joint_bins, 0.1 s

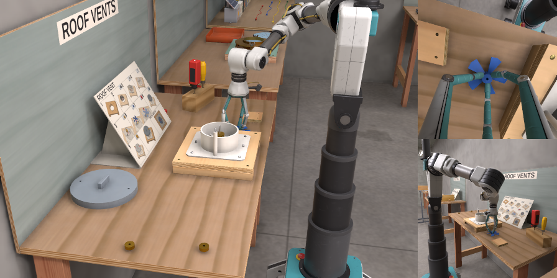R joints 63 63 -97 129 59 -74 -6, 401 -247 23, 0 0 -100, 23 97 0, 19, tips 0 -16 199, 14 8 199, -14 9 199. Torso joints 475. Base. Camera 111 1563 850, 20 -88 -43, -97 -22 0

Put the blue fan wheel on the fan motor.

133 130 132 133 135 122 128 6 128 128 128 128 128 128 128 128 128 128 128 128 128
